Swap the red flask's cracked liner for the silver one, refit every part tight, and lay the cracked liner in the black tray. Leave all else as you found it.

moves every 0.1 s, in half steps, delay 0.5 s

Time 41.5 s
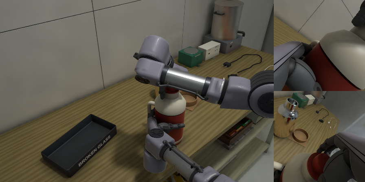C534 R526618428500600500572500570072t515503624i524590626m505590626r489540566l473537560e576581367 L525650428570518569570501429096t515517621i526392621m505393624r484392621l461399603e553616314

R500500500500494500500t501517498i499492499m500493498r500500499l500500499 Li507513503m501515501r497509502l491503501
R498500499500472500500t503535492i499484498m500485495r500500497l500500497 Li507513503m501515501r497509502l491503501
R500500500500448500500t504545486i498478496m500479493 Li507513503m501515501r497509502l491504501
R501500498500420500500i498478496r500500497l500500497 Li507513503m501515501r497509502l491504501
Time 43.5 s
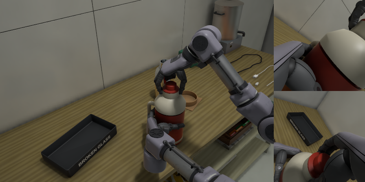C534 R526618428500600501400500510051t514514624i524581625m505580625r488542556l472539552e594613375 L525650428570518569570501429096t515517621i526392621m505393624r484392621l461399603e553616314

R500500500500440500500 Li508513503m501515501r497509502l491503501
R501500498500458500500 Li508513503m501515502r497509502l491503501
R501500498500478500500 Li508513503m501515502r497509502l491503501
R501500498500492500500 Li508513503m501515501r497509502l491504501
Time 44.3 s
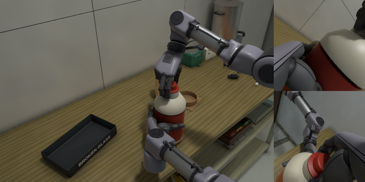C534 R526618428500600500447500415051t514514625i524580625m505580625r488543555l472540551e590577393 L525650428570518569570501429096t515517621i526392621m505393625r484392621l460399603e553616314

Rt500499500i500501500m500501500 Li509513503m501515501r497509502l490503501
Li509513503m501515501r497509502l490503501
Ri500501500m500501500 Li509513503m501515501r497509502l491504501
Rt500500499i500501500m500501500 Li509513503m501515501r497509502l490504500
R500500500500506500500t500497500i500504500m500503500 Li509513503m501515501r497509502l490503500
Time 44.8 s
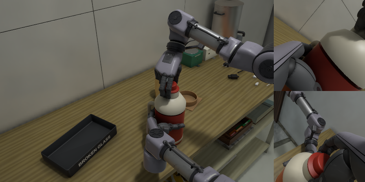C534 R526618428500600500448500414052t514513625i524581625m505580626r488543555l472540551e589574393 L525650428570518569570501429096t515517621i526392621m505393625r484392621l461399603e553616314

R500500500500524500500t500493500i501507500m500507500r500499504l500499503 Li509513503m501515501r497509502l490503500
R501500498500540500500t501492500i501509500m500509500r500497506l500499504 Li509513503m501515501r496509502l490503501
R502502499500560500500i501507500m500507500r500497507l500499505 Li509513503m501515501r496509502l490503501
R502502501500584500500t500498500i500503500r500499506l500499505 Li509513503m501515501r496509502l490503501
R502502501500598500500i500499500m500500499 Li509513503m501515501r496509502l491503501
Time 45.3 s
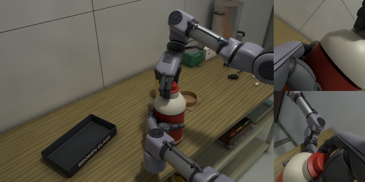C534 R526617428500600500448500415057t514510624i524583625m505582626r488543555l472540551e590576393 L525650428570518569570501429096t515517621i526392621m505393625r484392621l461399603e553616314

R501500498499602502500t500501500m500498500r500501503l500499503 Li509513503m501515501r496509502l491503501
R499500498499602502500i500498500 Li509513503m501515501r496509502l491504501
R500500500500604500500i500498500m500499500r500500501 Li509513503m501515501r496509502l491504501
R500500500500604500500 Li509513503m501515501r496509502l490503500
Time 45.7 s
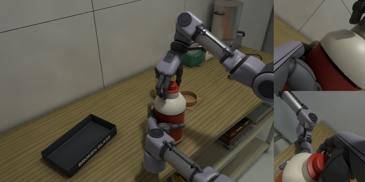C534 R526617428500600501427500431073t515503624i525592626m505591626r489540561l473539555e593591391 L525650428570517569570501429096t515517621i526392621m505393625r484392621l460399603e553616314

R498500499500606500500 Li509513503m501515501r496510502l490503500
R499500498501604498500 Li509513503m501515501r496509502l490503501
R498500499501604498500 Li509513503m501515501r496509502l490503501
R498500499501602498500 Li509513503m501515501r496509502l491503501
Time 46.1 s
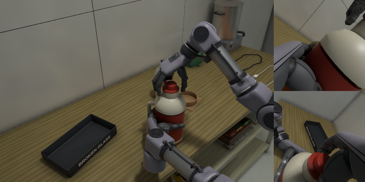C534 R526618428500600500400500495072t515503624i525591625m505590626r489540566l473538559e596610380 L525650428570518569570501429096t515517621i526392621m505393624r484392621l461399603e553616314

R500500500501602496500 Li509513503m501515501r496509502l491504501
R498498499501602496500 Li509513503m501515501r496509502l491503501
R498498499501604498500 Li509513503m501515501r496509502l490503501
R498500499501604498500 Li509513503m501515501r496509502l490503501
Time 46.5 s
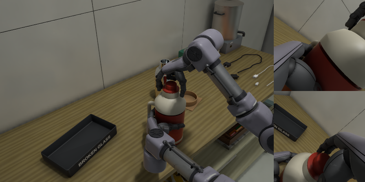C534 R526618428499600499423500564071t515504624i524590625m505590625r489540566l473537560e591614365 L525650428570517569570501429096t515517621i526392621m505393624r484392621l460399602e553616314

R498500501501602498500 Li509513503m501515501r496509502l490504500
R499498502501592498500 Li509513503m501515501r496509502l490504500
R501498502500578500500 Li509513503m501515501r496509502l490503500
R502500499500552500500 Li509513503m501515501r496509502l490503501
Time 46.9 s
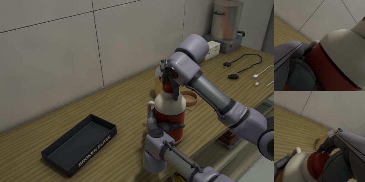C534 R526618428499600499486501599071t515504624i524590625m505590625r489540566l473537560e584609359 L525650428570518569570501429096t515517621i526392621m505393624r484392621l461399603e553616314

R502500499 Li509513503m501515501r496509502l490503501
R500500500500506500500 Li509513503m501515501r496509502l491503501
R500502500 Li509513503m501515501r496509502l491503501
Li509513503m501515501r496509502l491503501
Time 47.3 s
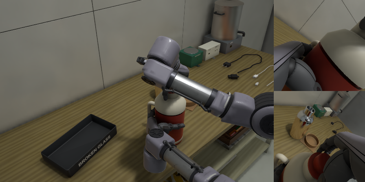C534 R526618428500600500554500584071t515504624i524590625m505590625r489540566l473537560e578592364 L525650428570518569570501429096t515517621i526392621m505393624r484392621l461399602e553616314

Li509513503m501515501r496509502l491503501
R500500500500498500500t500504500i500496500m500496500 Li509513503m501515501r496509502l491503501
R500500500500496500500t500508500i499493500m500493500 Li509513503m501515501r496509502l491503501
Rt500510500i499491500m500490500 Li509513503m501515501r496509502l491503500
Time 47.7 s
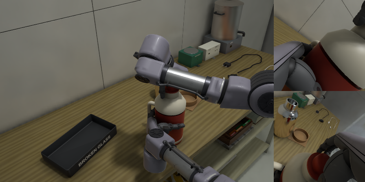C534 R526617428500600500572500569071t515504624i524590625m505590625r489540566l473537560e576581368 L525650428570517569570501429096t515517621i526392621m505393624r484392621l460399602e553616314

Rt500511500i499490500m500489500 Li509513503m501515501r496509502l491503500
Rt500511500i499489500m500493500 Li509513503m501515501r496509502l490503500
Ri500496500m500496499r500500499l500500499 Li509513503m501515501r496509502l491503501
R498500499500484500500t502527495i499489498m500488496r500500497l500500498 Li509513503m501515501r496509502l491503501
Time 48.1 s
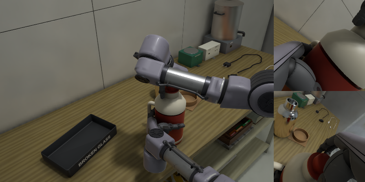C534 R526617428500600500572500570067t515506624i524587625m505587625r489540566l473537560e576582367 L525650428570518569570501429096t515517621i526392621m505393624r484392621l460399603e553616314

R500500500500460500500t504543487i499480496m500480493l500500497 Li509513503m501515501r496509502l491503501
R500500500500432500500t504544485i498478495m500478493r500500497 Li509513503m501515501r496509502l491503501
R502500499500410500500t504545485i498475495m500475493r500500497l500500498 Li509513503m501515501r496509502l491503501
R501500498500400500500r500500497l500500498 Li509513503m501515502r496509502l491503501
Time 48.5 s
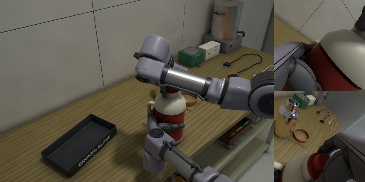C534 R526617428500600500571500571054t515512625i524580626m505581626r489540566l473537560e576582367 L525650428570518569570501429096t515517621i526392621m505393624r484392621l460399602e553616314

R502498501500396500500r500500497l500500498 Li509513503m501515501r496509502l491503500
R502498501500396500500t504545484r500501497l500500498 Li509513503m501515501r496509502l491503500
R502498501502396501500 Li509513503m501515501r496509502l491503500
R500498500502394501500r500501498l500501498 Li509513503m501515501r495509502l491503501
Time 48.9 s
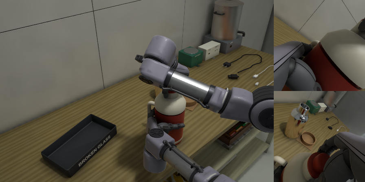C534 R526617428500600500550500587052t515514624i524580625m505581625r489540563l473537557e578593364 L525650428570518569570501429096t515517621i526392621m505393624r484392621l460399603e553616314

R500498500500394500500 Li509513503m501515501r495509502l491503501
R499498502500392500500 Li509513503m501515502r495510502l491503501
R499496502500394500500t505545484r500501499l500501499 Li509513503m501515502r495510502l491503501
R500496500500392500500 Li509513503m501515501r495509502l491503501
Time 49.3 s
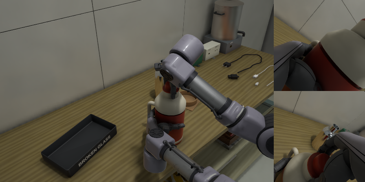C534 R526617428500600499480501598051t515514625i523580625m505580625r489540559l473537554e584609359 L525650428570518569570501429096t515517621i526392621m505393624r484392621l460399602e553616314

R500496500498394499500 Li509513503m501515501r495509502l491503501
R499496502498404499500m500476492r500501499l500501499 Li509513503m501515501r495509502l491503501
R501496502498420501500 Li509513503m501515501r495509502l491503500
R502494501498448501500 Li509513503m501515501r495509502l491503500
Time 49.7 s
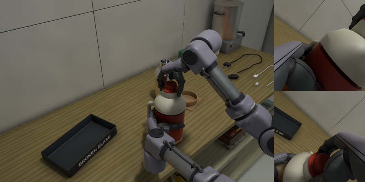C534 R526617428500600500419500559051t514514624i523580625m505580625r488541557l473538553e591614366 L525650428570518569570501429096t515517621i526392621m505393624r484392621l460399603e553616314

R500490500 Li509513503m501515501r495509502l491503500
R500490500498494499500 Li509513503m501515501r495509502l491503501
Li509513503m501515501r495509502l491503501
Li509513503m501515501r495509502l491503501
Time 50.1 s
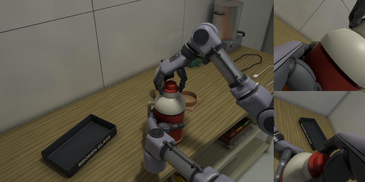C534 R526617428500600501401500490051t514514624i523580625m505580625r488543556l472539552e595609381 L525650428570518569570501429096t515517621i526392621m505393625r484392621l460399603e553616314

Li509513503m501515501r495509502l491503501
Li509513503m501515501r495509502l491503501
R500494500500504500500 Li509513503m501515501r495509502l491503501
R500486500500508500500 Li509513503m501515501r495509502l491503500
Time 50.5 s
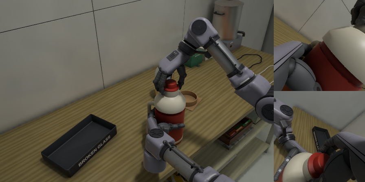C534 R526616428499600500406499467051t514514624i523580625m505580625r488543556l472540551e595604386 L525650428570517569570501429096t515517621i526392621m505393624r484392621l460399602e553616314

R500468500500518500500 Li509513503m501515501r495509502l491503500
R500452500500528500500t506546484 Li509513503m501515501r495509502l491503500
R502440501500536500500 Li509513503m501515501r495509502l491503501
R506438502500536500500 Li509513503m501515501r495509502l491503501
R532452511499522504500 Li509513503m501515501r495509502l491503501
